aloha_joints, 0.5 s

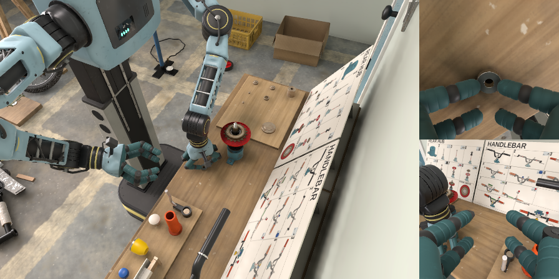R joints -48 116 -36 135 92 67 60, 320 -272 211, 82 47 -31, 50 -87 0, 39, tips 19 -28 131, 19 28 131, -19 28 131, -19 -28 131. L joints 63 -12 -117 61 -106 60 -49, 355 -104 -1, 0 -1 -100, -67 -74 1, 16, tips 19 16 109, 19 -16 109, -19 -14 108, -19 14 109. Torso joints 821. Base. Camera 706 -572 905, -33 51 -80, 88 48 -7
[1.091, -0.208, -2.038, 1.061, -1.848, 1.046, -0.848, 0.14, 0.019, 0.016, 0.109, 0.019, -0.016, 0.109, -0.019, -0.014, 0.108, -0.019, 0.014, 0.109, -0.832, 2.021, -0.625, 2.356, 1.614, 1.166, 1.054, 0.35, 0.019, -0.028, 0.131, 0.019, 0.028, 0.131, -0.019, 0.028, 0.131, -0.019, -0.028, 0.131, 0.821, 0.000, 0.000, 0.000]

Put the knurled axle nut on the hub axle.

[1.120, -0.194, -2.027, 1.111, -1.843, 1.066, -0.825, 0.00, 0.019, 0.012, 0.107, 0.019, -0.009, 0.105, -0.019, -0.010, 0.107, -0.019, 0.009, 0.105, -0.832, 2.021, -0.626, 2.357, 1.614, 1.166, 1.053, 0.35, 0.019, -0.028, 0.131, 0.019, 0.028, 0.131, -0.019, 0.028, 0.131, -0.019, -0.029, 0.131, 0.821, 0.000, 0.000, 0.000]
